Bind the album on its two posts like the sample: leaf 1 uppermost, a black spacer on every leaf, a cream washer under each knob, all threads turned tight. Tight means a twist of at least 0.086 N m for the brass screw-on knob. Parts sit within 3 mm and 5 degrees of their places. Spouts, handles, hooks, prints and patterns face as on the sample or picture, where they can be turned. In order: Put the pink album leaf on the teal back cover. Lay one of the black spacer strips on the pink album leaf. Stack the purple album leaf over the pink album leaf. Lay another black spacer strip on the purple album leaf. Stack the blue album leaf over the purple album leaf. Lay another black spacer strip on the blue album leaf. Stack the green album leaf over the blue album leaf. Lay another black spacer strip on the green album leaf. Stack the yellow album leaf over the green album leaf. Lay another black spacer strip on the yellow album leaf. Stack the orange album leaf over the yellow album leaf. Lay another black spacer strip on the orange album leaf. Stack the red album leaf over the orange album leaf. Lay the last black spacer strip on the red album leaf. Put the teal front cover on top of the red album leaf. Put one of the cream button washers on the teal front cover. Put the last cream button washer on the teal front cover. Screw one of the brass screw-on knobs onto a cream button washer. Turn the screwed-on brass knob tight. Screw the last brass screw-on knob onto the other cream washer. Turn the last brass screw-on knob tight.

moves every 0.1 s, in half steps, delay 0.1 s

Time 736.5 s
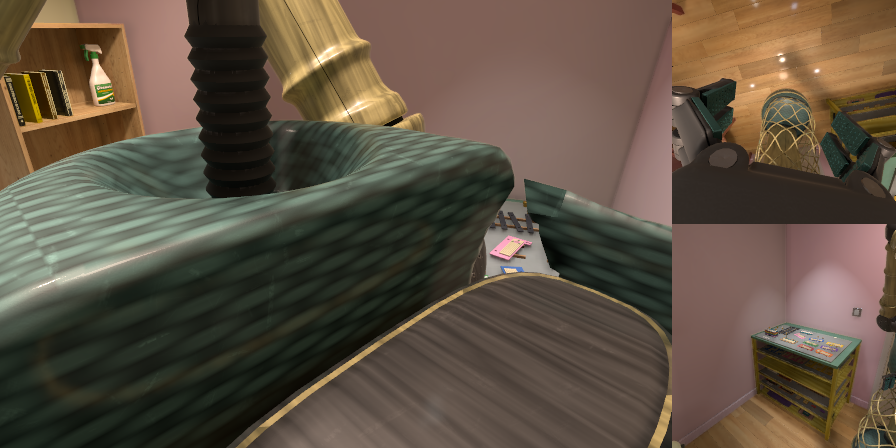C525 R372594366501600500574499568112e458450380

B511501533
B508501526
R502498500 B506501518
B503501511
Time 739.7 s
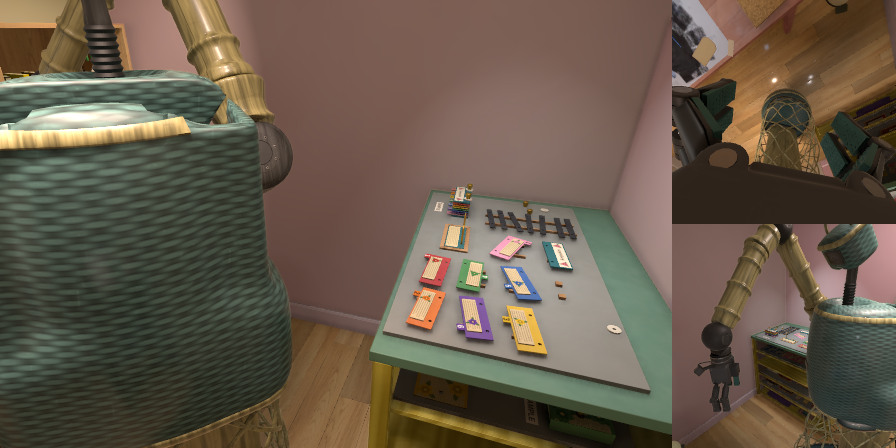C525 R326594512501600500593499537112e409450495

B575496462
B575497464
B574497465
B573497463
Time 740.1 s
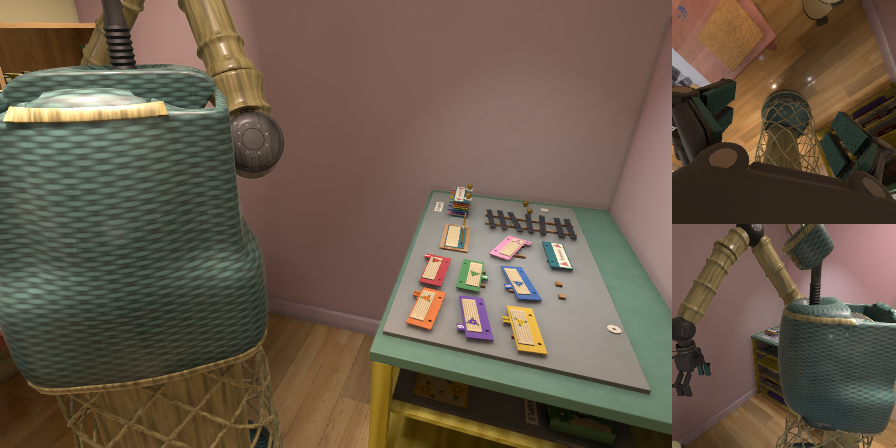C525 R329594553501600500597499525112e409450526

B572497464
B571497465
B569497465
B568497466
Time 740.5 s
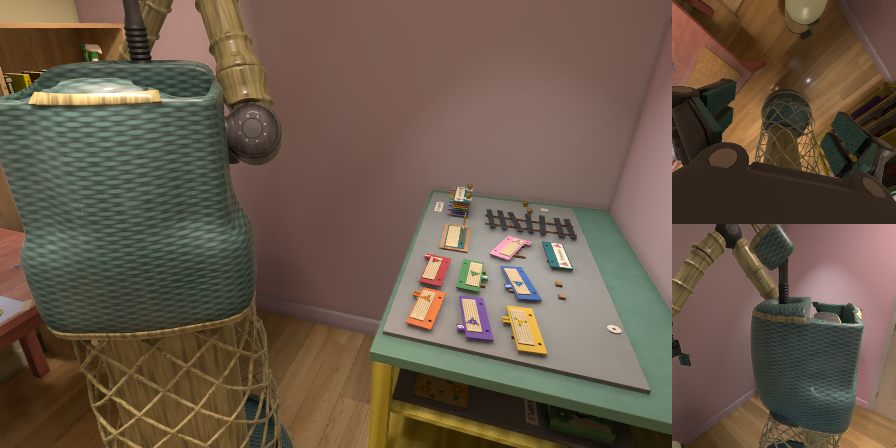C525 R337594596501600500599499513112e413450556

B566497468
B563498470
B561498472
B558498472
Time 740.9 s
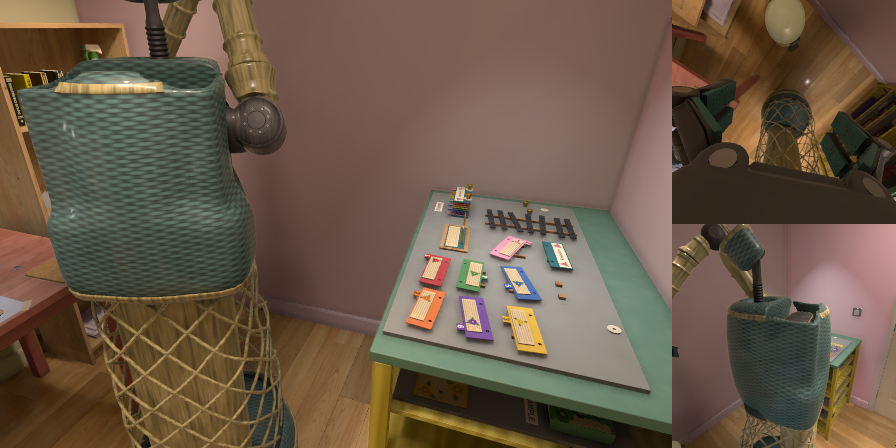C525 R347594630501600500600499503112e419450583

B555498473
B553498475
B550499477
B546499480
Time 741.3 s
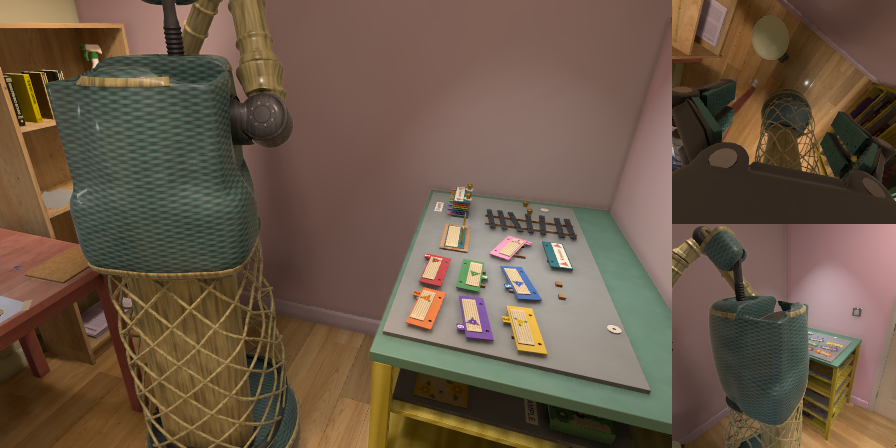C525 R360594658501600500600499494112e426450605

B542499481
R499498498 B539499482
R499498498 B536499485
B532500487
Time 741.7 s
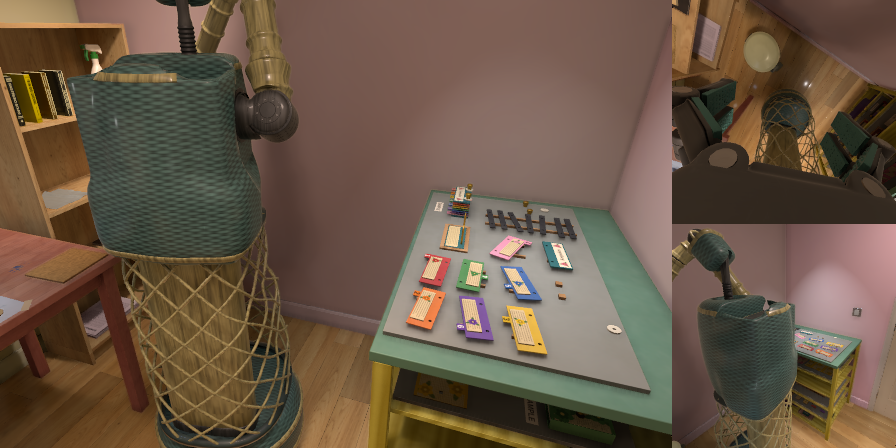C525 R370594678501600500599499487112e433450621

B527500489
B523500489
B519500491
B515500493
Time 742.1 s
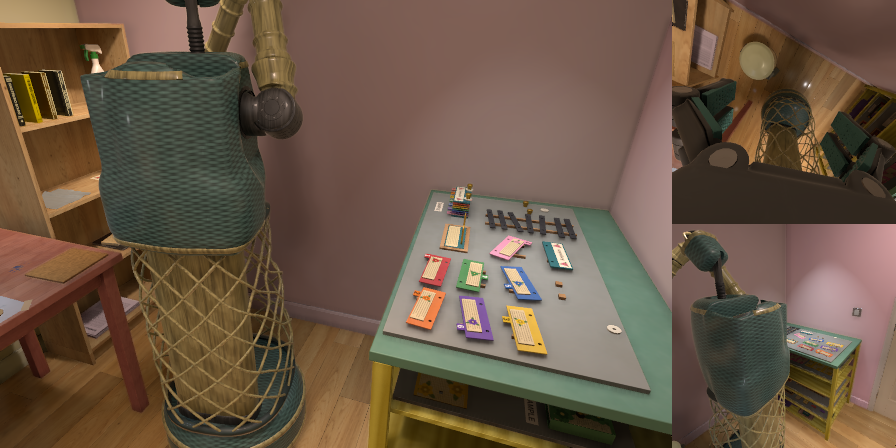C525 R376594690501600500599499483112e438450632

B511500495
B506500496
hold
hold
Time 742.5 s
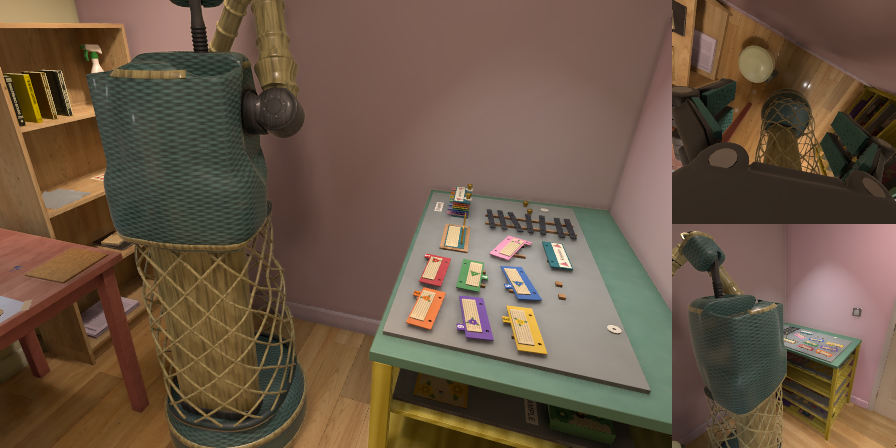C525 R378594694501600499598499483112e440450636

hold
hold
hold
hold
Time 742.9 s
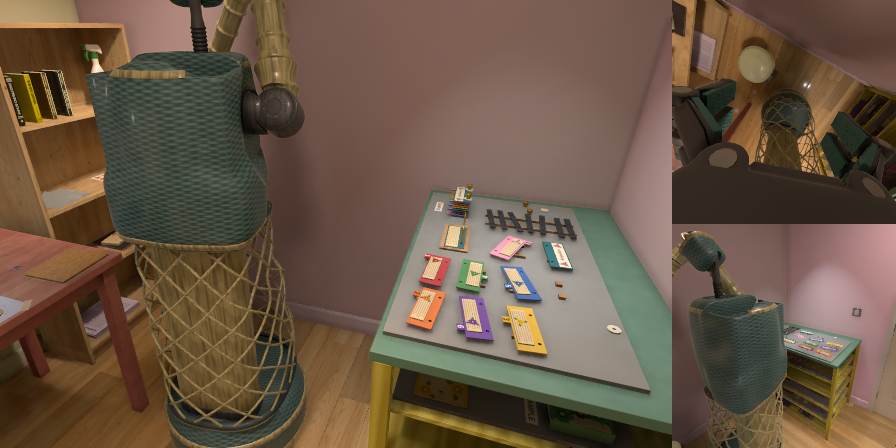C525 R378594694501600500598499482112e440450636

hold
R502500500
R508498500
R518496500500496500500
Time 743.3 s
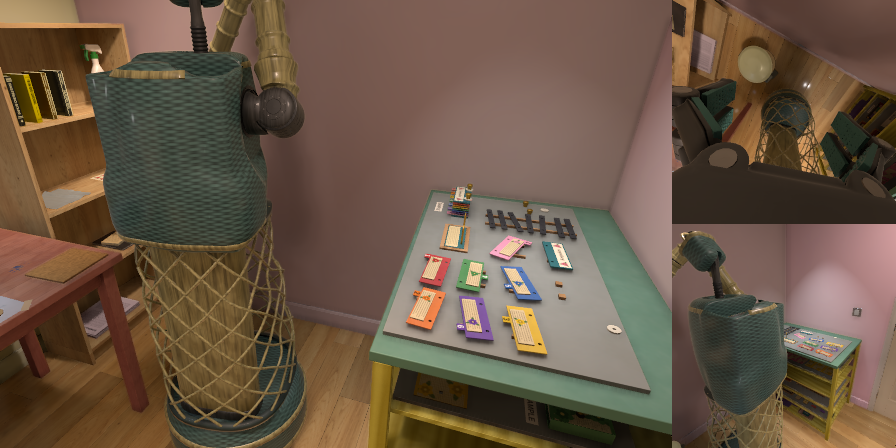C525 R379594694501600500598499482112e440450636

R531492499500494498500
R546492499500494498500
R556490497502492499500e546490489
R565488496502488499500e559488488
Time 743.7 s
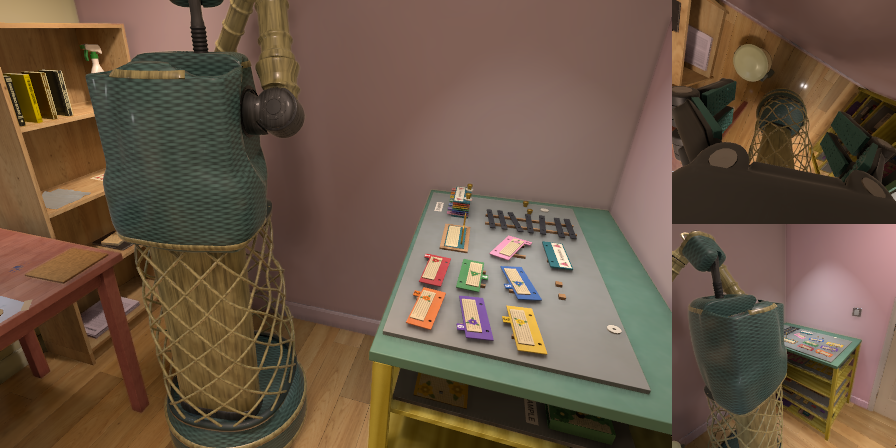C525 R387592694501600500599499486112e445448634

R576488492501488496500e564488485
R583488490501486496500
R586490486500484498500
R589492481500484498500e578492476
